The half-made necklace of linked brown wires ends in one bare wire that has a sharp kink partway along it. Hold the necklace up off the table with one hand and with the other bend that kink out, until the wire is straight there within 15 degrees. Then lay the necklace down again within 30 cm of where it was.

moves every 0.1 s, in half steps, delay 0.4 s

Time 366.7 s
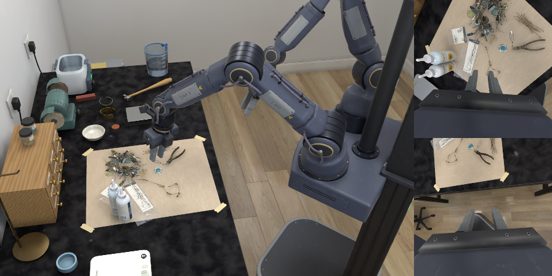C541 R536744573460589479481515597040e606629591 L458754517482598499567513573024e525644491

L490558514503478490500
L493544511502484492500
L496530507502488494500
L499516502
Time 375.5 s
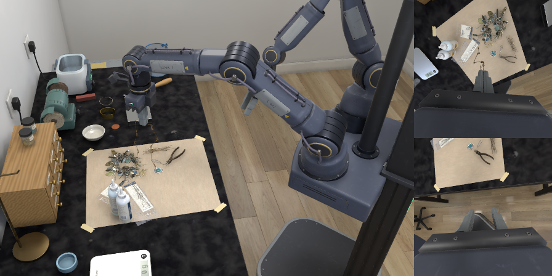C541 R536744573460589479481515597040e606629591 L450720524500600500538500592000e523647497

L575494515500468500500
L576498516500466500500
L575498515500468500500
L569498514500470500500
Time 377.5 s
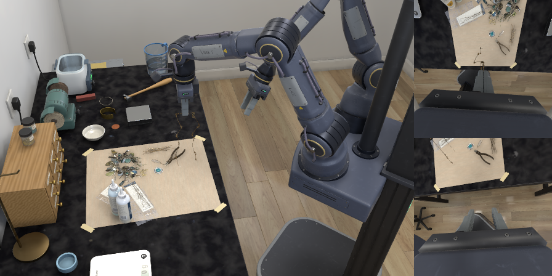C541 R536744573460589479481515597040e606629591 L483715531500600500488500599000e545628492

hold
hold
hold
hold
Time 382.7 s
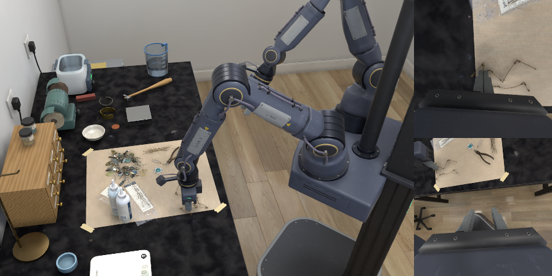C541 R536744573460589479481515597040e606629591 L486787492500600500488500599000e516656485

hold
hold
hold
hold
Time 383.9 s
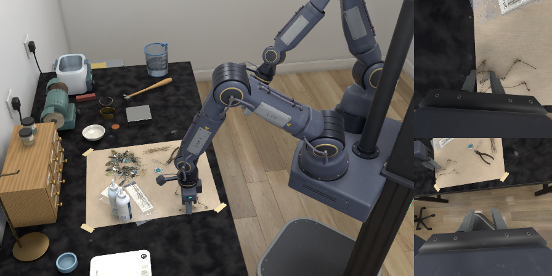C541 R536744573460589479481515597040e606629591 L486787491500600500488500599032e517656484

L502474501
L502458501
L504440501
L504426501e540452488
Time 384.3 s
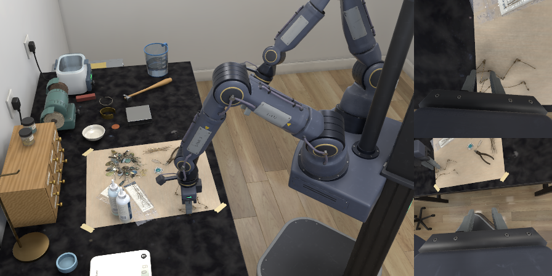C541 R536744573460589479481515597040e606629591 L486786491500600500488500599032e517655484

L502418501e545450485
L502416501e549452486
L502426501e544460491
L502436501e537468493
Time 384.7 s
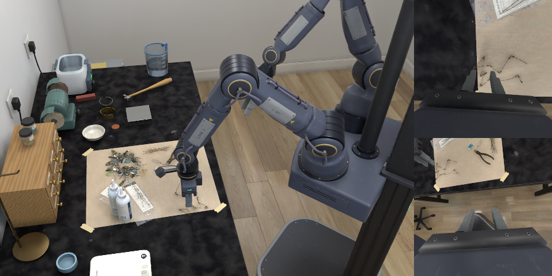C541 R536744573460589479481515597040e606629591 L486774492500600500488500599032e524646483

L502458501e522480493
L502474501e514490495
L502488501
hold
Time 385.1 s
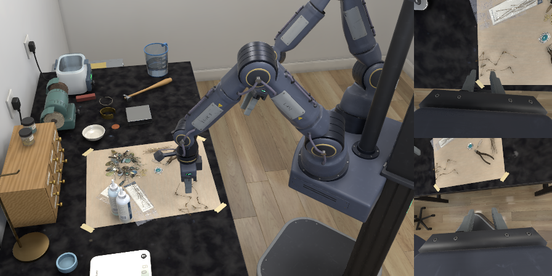C541 R536744573460589479481515597040e606629591 L486759492500600500488500599032e532639481

hold
hold
hold
hold
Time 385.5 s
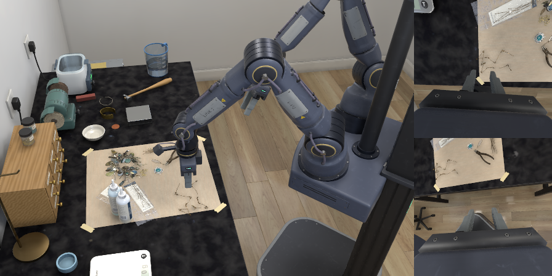C541 R536744573460589479481515597040e606629591 L486754491500600500488500599032e536636479

hold
hold
hold
hold
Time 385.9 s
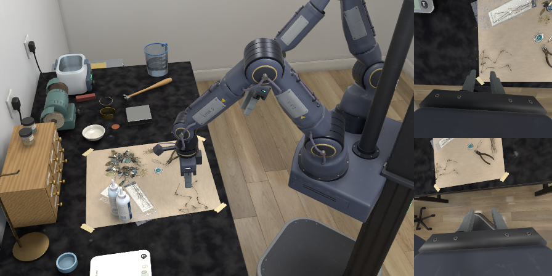C541 R536744573460589479481515597040e606629591 L486754491500600500488500599032e536636479

hold
hold
hold
hold
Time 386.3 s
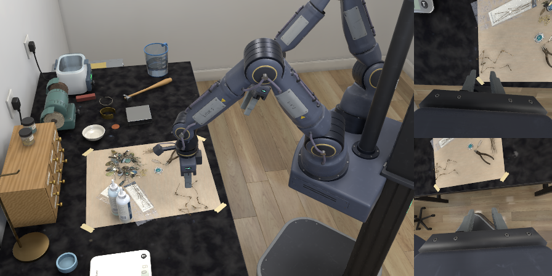C541 R536744573460589479481515597040e606629591 L486754491500600500488500599032e536636479

done
